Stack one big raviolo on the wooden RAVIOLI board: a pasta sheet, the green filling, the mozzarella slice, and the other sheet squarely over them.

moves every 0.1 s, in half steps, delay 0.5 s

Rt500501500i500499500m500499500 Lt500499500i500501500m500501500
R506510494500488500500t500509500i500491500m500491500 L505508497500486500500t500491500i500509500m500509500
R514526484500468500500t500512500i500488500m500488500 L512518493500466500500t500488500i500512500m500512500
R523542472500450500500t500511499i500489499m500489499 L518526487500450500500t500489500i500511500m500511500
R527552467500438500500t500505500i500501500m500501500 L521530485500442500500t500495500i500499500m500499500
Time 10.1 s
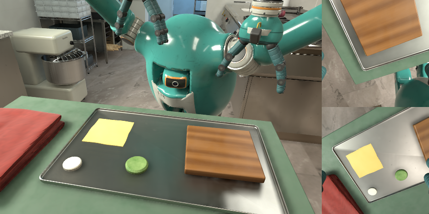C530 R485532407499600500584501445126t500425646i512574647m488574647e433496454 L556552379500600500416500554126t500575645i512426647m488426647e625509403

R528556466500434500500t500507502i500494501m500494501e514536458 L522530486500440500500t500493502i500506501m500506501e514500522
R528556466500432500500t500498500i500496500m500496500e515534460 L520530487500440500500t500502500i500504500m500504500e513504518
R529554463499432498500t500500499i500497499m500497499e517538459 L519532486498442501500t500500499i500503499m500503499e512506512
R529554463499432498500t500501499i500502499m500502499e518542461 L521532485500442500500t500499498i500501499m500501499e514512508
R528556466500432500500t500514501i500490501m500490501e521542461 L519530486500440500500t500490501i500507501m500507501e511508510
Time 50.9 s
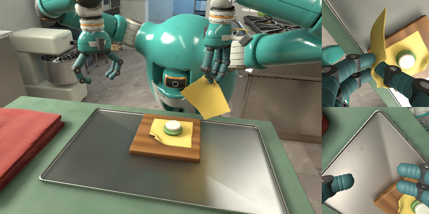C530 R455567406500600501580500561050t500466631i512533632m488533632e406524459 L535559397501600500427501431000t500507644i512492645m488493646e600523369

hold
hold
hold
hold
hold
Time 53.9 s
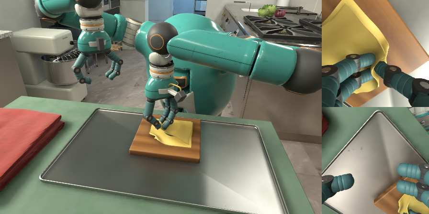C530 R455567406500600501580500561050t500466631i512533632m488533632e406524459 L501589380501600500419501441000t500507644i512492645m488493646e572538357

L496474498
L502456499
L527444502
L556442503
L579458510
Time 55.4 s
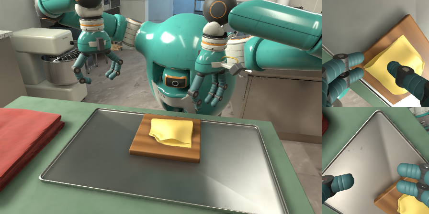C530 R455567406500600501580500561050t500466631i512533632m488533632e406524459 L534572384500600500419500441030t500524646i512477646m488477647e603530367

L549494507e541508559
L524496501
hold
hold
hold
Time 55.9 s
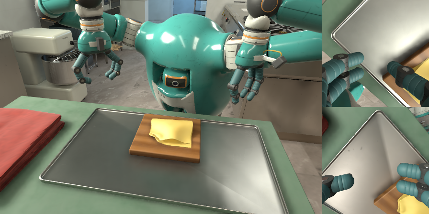C530 R455567406500600501580500561050t500466631i512533632m488533632e406524459 L559568388500600500419500441030t500524646i512477646m488477647e630527391

hold
hold
hold
hold
hold
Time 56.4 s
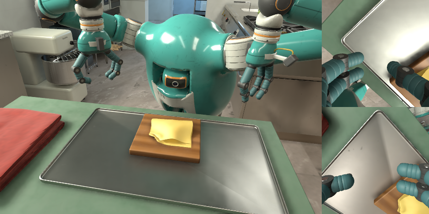C530 R455567406500600501580500561050t500466631i512533632m488533632e406524459 L563568388500600500419500441030t500524646i512477646m488477647e635529399

hold
hold
hold
hold
hold
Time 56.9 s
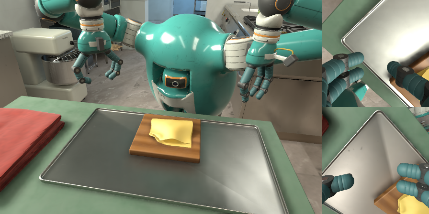C530 R455567406500600501580500561050t500466631i512533632m488533632e406524459 L563568388500600500419500441030t500524646i512477646m488477647e635528399

hold
hold
hold
hold
hold
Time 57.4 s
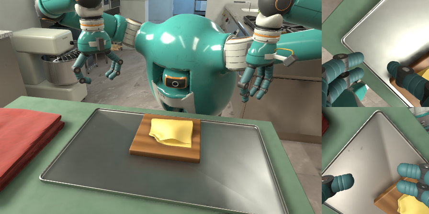C530 R455567406500600501580500561050t500466631i512533632m488533632e406524459 L563568388500600500419500441030t500524646i512477646m488477647e635528399

done
